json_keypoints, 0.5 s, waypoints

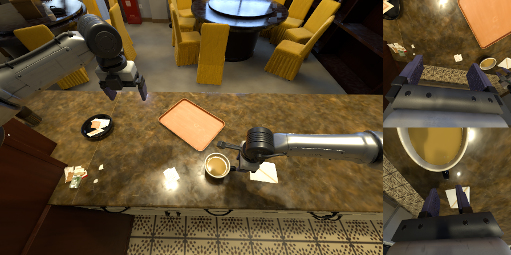R 425 -196 109, 0 -1 -100, 98 -17 0, 36. L 584 213 323, 0 0 -100, 0 -100 0, 94. Base. Camera 231 1 646, 56 0 -83, 1 -100 0
{"right": {"points": [425.3, -195.1, 228.8, 397.3, -190.9, 108.8, 452.6, -200.7, 108.7]}, "left": {"points": [584.1, 212.9, 443.1, 584.1, 155.9, 323.1, 584.1, 269.9, 323.2]}, "base": [0.0, 0.0, 0.000]}

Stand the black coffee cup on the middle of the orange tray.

{"right": {"points": [427.8, -182.7, 206.9, 399.8, -178.7, 87.0, 455.4, -186.4, 86.9]}, "left": {"points": [583.8, 212.8, 442.6, 583.8, 155.8, 322.6, 583.8, 269.8, 322.6]}, "base": [-0.1, 0.1, 0.000]}
